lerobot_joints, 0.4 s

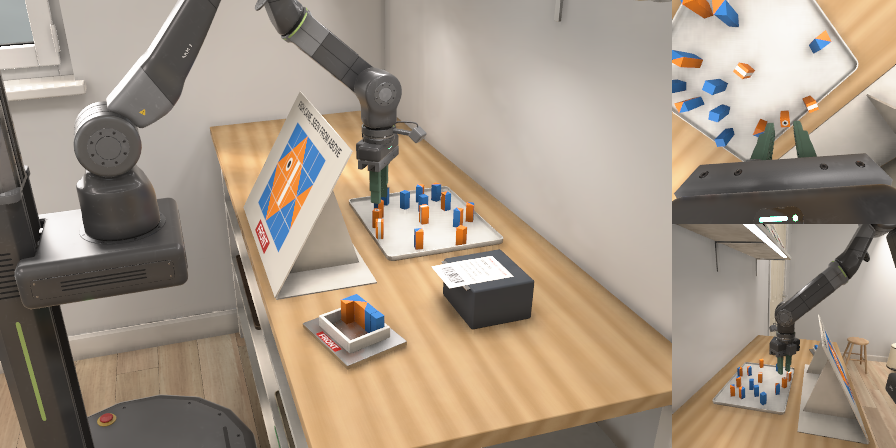R joints -4 48 84 0 48 -136, 585 -32 81, 0 0 -100, -65 -76 0, 26. Torso joints 478. Base. Camera 163 -1298 650, 22 87 -43, 96 -27 -3
{"j1.pos": -3.6, "j2.pos": 48.1, "j3.pos": 83.8, "j4.pos": 0.1, "j5.pos": 48.2, "j6.pos": -135.8, "grip.pos": 24, "t1.pos": 477.8, "forward.pos": 0.0, "left.pos": 0.0, "turn_left.pos": 0.0}

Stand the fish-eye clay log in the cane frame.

{"j1.pos": -3.4, "j2.pos": 48.1, "j3.pos": 83.7, "j4.pos": 0.3, "j5.pos": 48.3, "j6.pos": -136.1, "grip.pos": 24, "t1.pos": 477.8, "forward.pos": -0.1, "left.pos": -0.1, "turn_left.pos": 0.0}
